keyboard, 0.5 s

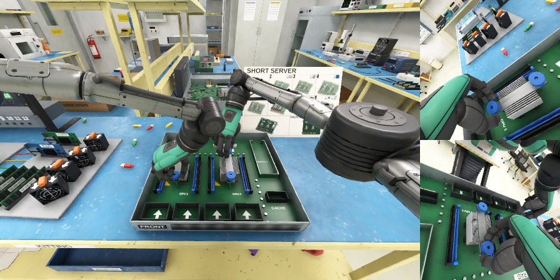R 60 351 395, 0 100 0, -51 0 -86, 27, tips 15 26 124, 24 68 125, 7 68 125, -10 40 65, -21 39 59. L -101 351 292, 2 100 0, 100 -2 -2, 26, tips 15 -26 125, 23 -67 126, 6 -67 126, -10 -40 66, -22 -39 59. Base. Camera 432, 0 61 79, 100 0 0

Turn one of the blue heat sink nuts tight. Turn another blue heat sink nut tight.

R> a2 r2 s2 e43 x7 index 0 -4 0 middle 0 -4 0 L> d1 s1 e43 x22 thumb 2 -15 -5 index -1 9 -3 middle 0 7 -3 ring 0 0 -3 little 1 -1 -2
